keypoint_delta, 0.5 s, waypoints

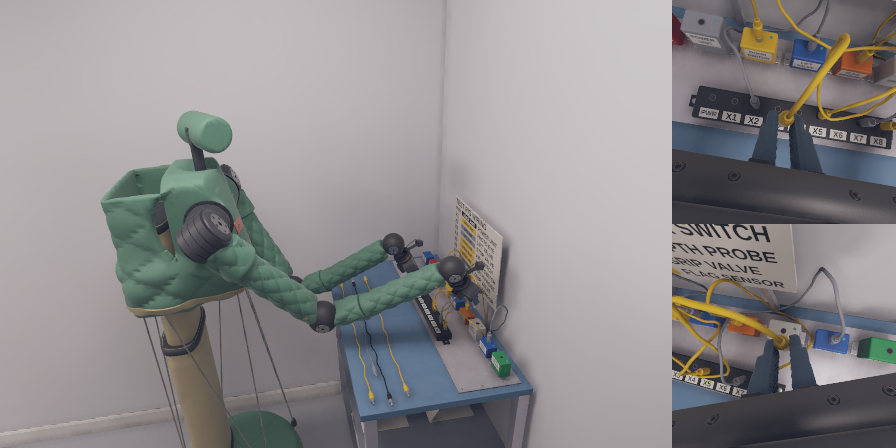R 428 937 1291, 47 83 29, 51 1 -86, 13. L 281 979 1524, 54 84 9, 10 4 -99, 14. Base. Camera 1135, -3 42 91, 100 7 0

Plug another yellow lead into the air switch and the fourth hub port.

R531584519500499502490498528 L530571471504497511506499483 B500500500
